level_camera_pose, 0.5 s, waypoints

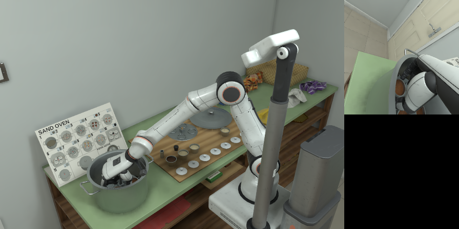R -269 1018 1056, -3 99 16, -99 -1 -15, 39, tips 22 24 177, 21 109 178, 9 62 105, -14 57 93, -30 55 85. Base. Camera 1110, -1 51 86, 100 2 0
R433755514497599516401499485039t500500500i500500500m500500500r500500500l500500500 B500500500

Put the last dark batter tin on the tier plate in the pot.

R435728517497599516401499485040t499500500l500500499
